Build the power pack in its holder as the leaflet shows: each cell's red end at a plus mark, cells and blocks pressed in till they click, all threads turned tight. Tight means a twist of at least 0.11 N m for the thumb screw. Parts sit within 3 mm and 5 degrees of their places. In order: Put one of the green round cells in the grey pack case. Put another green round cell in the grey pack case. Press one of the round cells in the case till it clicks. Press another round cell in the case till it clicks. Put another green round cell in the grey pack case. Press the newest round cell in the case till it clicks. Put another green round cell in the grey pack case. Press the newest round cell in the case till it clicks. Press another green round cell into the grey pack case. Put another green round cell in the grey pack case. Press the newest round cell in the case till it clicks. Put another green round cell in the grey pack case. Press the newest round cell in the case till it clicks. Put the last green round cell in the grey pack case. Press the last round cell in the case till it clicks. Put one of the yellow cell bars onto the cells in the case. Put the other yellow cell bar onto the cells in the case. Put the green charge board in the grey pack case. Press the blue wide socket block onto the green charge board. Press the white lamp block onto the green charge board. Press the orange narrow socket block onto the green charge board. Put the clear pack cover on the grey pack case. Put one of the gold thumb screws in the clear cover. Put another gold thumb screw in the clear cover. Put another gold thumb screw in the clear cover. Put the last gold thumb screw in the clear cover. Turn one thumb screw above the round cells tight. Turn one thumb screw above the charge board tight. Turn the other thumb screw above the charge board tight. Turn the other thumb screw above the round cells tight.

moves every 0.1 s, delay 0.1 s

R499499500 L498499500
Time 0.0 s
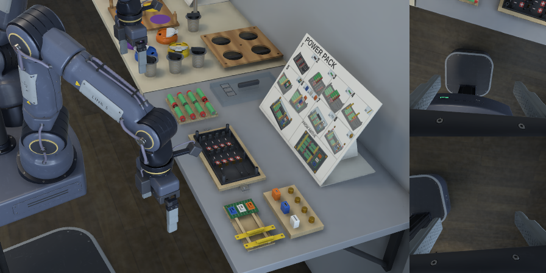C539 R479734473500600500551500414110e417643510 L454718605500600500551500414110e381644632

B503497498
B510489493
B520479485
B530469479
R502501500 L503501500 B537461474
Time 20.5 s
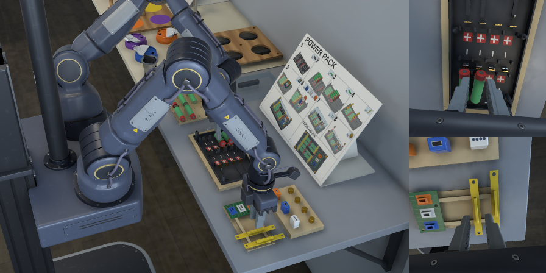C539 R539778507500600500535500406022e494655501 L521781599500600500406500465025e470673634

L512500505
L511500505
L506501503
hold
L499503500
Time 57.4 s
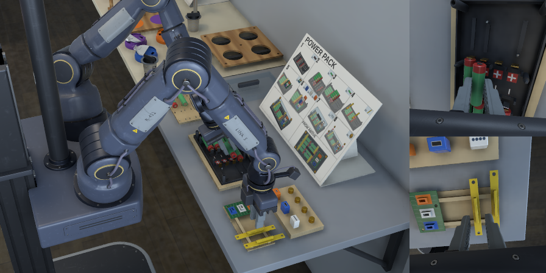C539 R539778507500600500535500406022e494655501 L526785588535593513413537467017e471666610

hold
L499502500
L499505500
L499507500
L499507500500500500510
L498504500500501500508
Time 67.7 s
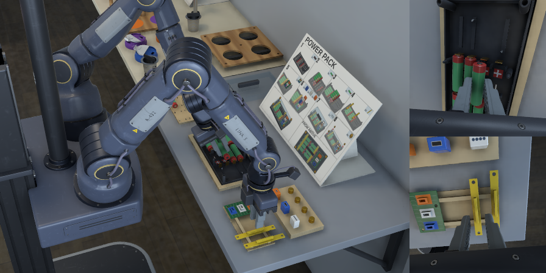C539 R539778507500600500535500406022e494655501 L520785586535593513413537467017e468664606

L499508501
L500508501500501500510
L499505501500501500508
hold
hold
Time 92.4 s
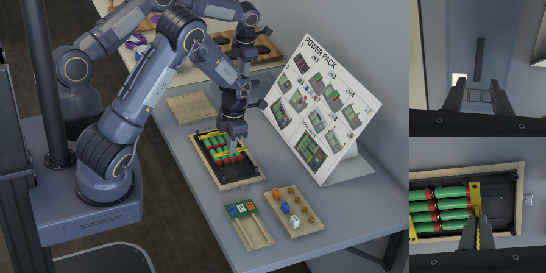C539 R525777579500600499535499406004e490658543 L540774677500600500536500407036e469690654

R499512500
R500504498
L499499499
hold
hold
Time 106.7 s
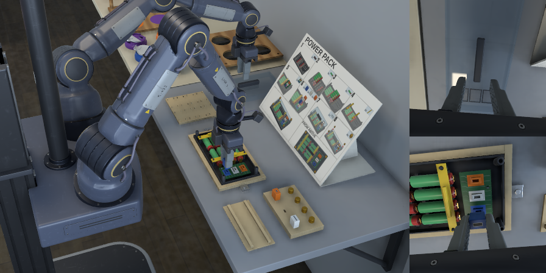C539 R522782568500600500535500406023e491656537 L540774677500600500536500407036e469690654

hold
hold
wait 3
R500500498
hold
R500499499
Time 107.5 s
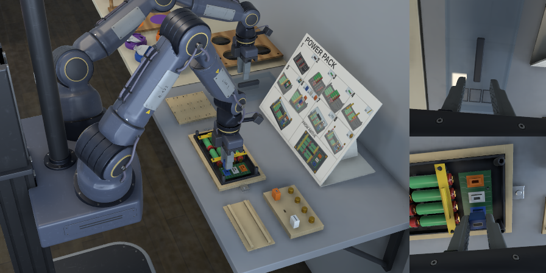C539 R522782568500600500535500406023e492657537 L540774677500600500536500407036e469690654

hold
hold
R499500500
R499501499
R499504499
R499506499
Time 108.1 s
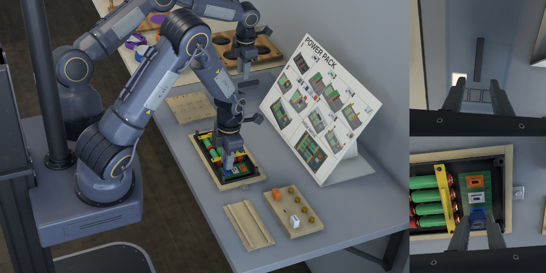C539 R522782568500600500535500406023e492657537 L540774677500600500536500407036e469690654

R499505499
hold
hold
hold
R499502500
R499504500
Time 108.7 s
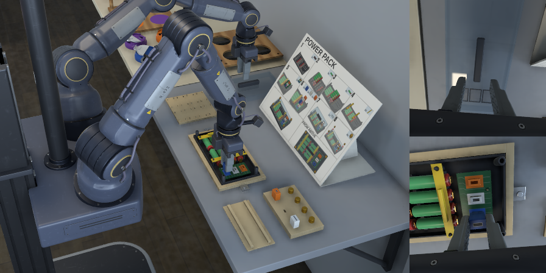C539 R522784568500600500535500406023e493658538 L540774677500600500536500407036e469690654

R499506500
R500509499
hold
R499508499
R499505499
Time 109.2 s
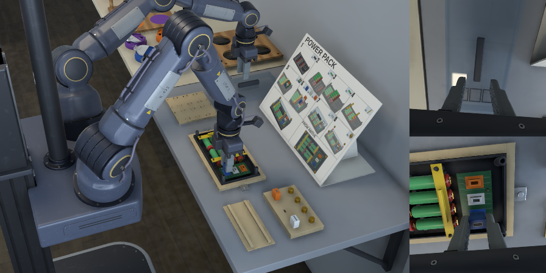C539 R522785568500600500535500406023e493659539 L540774677500600500536500407036e469690654

R499502499
R499499499
R499496499
hold
hold
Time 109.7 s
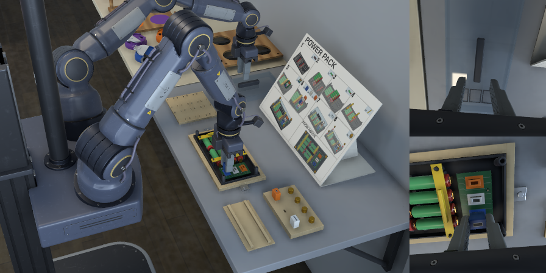C539 R522784568500600500535500406023e493659538 L540774677500600500536500407036e469690654

hold
hold
R500501500
R500502500500500500515
R499502499
hold
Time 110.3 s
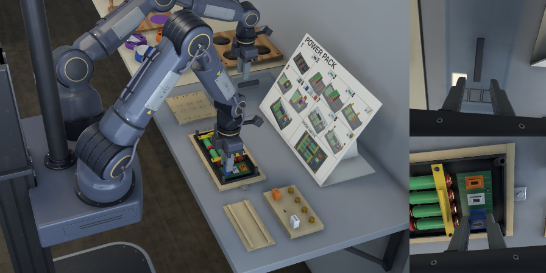C539 R522784568500600500535500406023e493659538 L540774677500600500536500407036e469690654

hold
hold
hold
R500498500
R500491500
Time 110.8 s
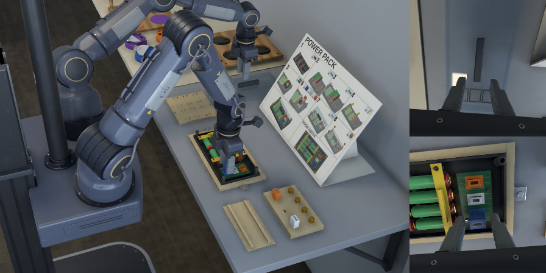C539 R522785568500600500535500406038e493659538 L540774677500600500536500407036e469690654

R500483499
R502472495
R508467488
R520475475
R530490463
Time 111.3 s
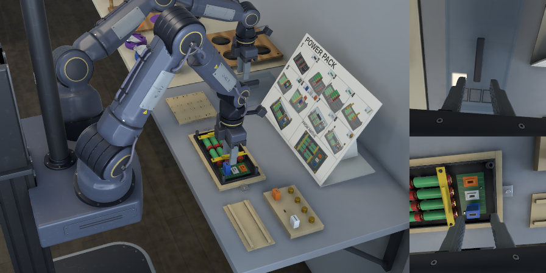C539 R524773565500600500535500406038e489653532 L540774677500600500536500407036e469690654

R537499455
R538502453
R538502453
R538502452
R539502453
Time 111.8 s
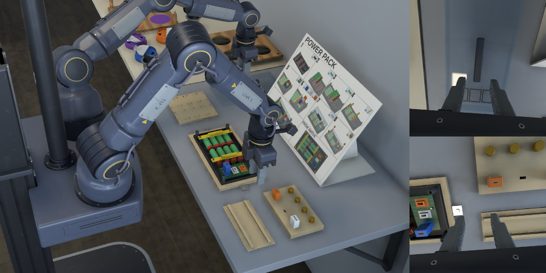C539 R544772541500600500535500406038e495655518 L540774677500600500536500407036e469690654

R538503454
R537503455
R533502459
R524501469
R516500479
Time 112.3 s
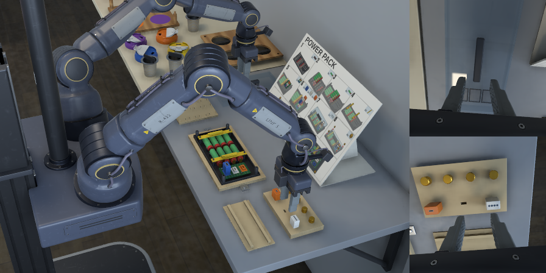C539 R562774518500600500535500406038e503663507 L540774677500600500536500407036e469690654

R507500490
R502499497
hold
hold
hold
hold
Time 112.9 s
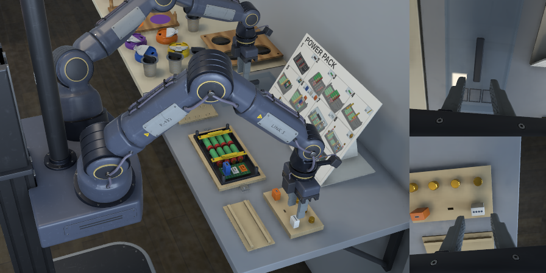C539 R565774514500600500535500406038e505665505 L540774677500600500536500407036e469690654

hold
R498500501
hold
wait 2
R500509500
R500519500
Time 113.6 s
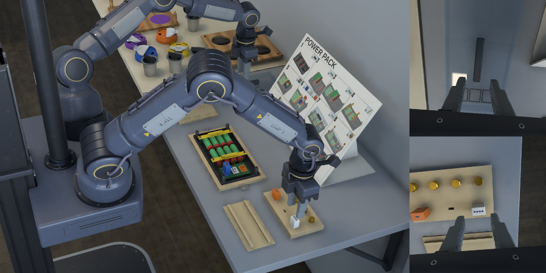C539 R565774514500600500535500406038e505665505 L540774677500600500536500407036e469690654

R500524499
R500522499500500500462
R499514499
hold
R499499500
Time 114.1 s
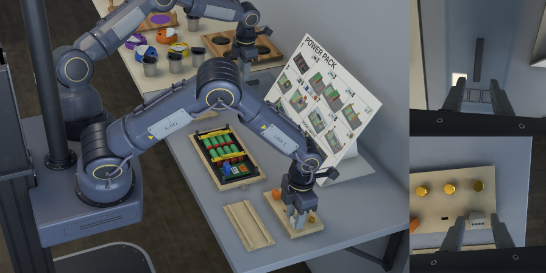C539 R565785514500600500535500406038e510670506 L540774677500600500536500407036e469690654

hold
hold
hold
hold
R499490500
R498479501
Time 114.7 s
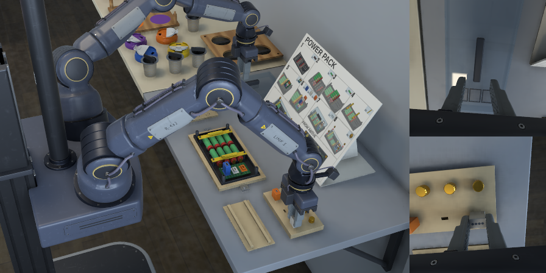C539 R565784514500600500535500406023e510670506 L540774677500600500536500407036e469690654

R494468507
R487465517
R476476533e481480517
R467489547
R462498554
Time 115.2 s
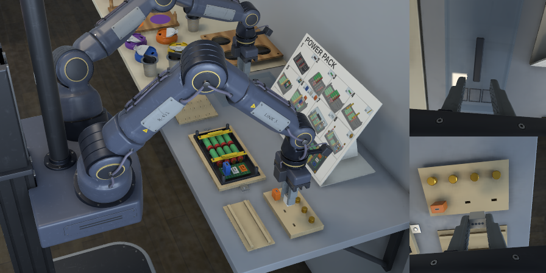C539 R559771524500600500535500406023e502661509 L540774677500600500536500407036e469690654

R461499555
R461499554
R461500554
R461500555
R463501553
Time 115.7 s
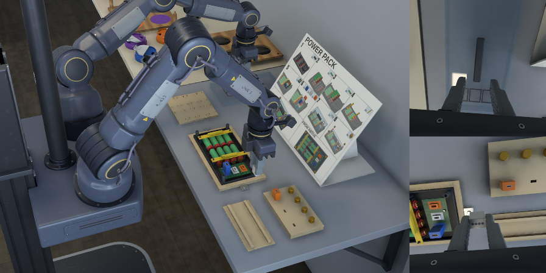C539 R539771553500600500535500406023e494655523 L540774677500600500536500407036e469690654

R469510542
R477521531
R488525516
R496523505
R499513499
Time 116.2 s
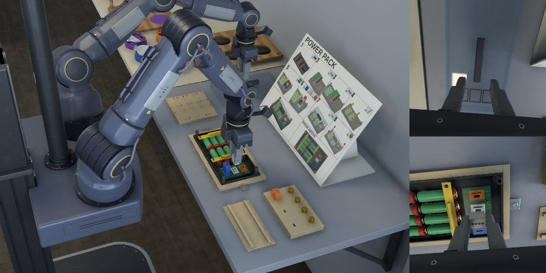C539 R528779570500600500535500406023e492658537 L540774677500600500536500407036e469690654

hold
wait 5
R500500499
hold
hold
R500499499
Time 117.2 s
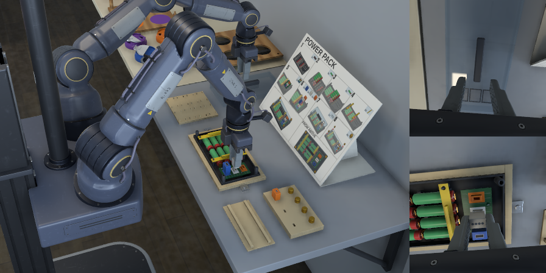C539 R528782570500600500535500406023e494660539 L540774677500600500536500407036e469690654

hold
R499499499
R498500499
R498502499
R499506499
R499506499
R499503499
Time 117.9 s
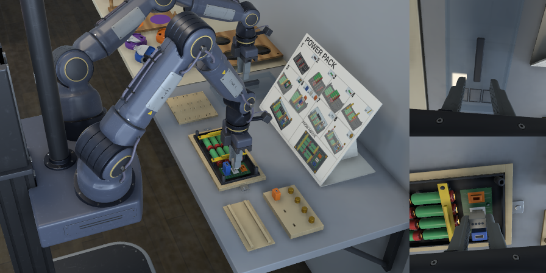C539 R528783570500600500535500406023e495660539 L540774677500600500536500407036e469690654

hold
hold
hold
R500502499
R500505499
R499506499
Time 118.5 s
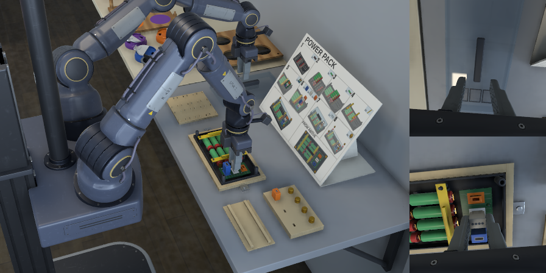C539 R528784570500600500535500406023e495661539 L540774677500600500536500407036e469690654

R499509500
hold
hold
R500505499
R499502499
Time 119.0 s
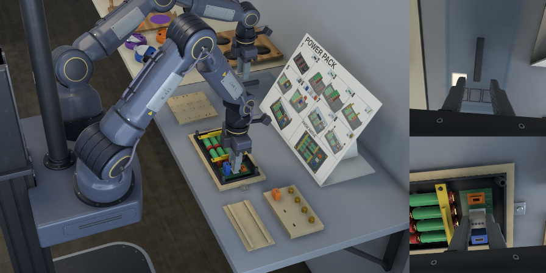C539 R528785570500600500535500406023e495661540 L540774677500600500536500407036e469690654

R499499499
R499496499
hold
hold
hold
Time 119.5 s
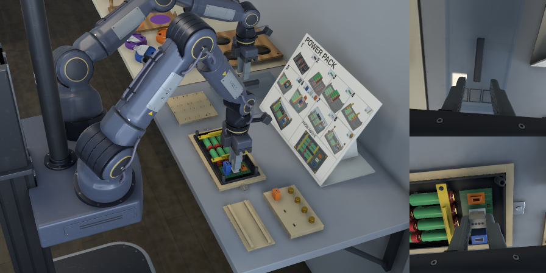C539 R528784570500600500535500406023e495661539 L540774677500600500536500407036e469690654

hold
R500501499
R500502499500500500515
R499502499
hold
hold
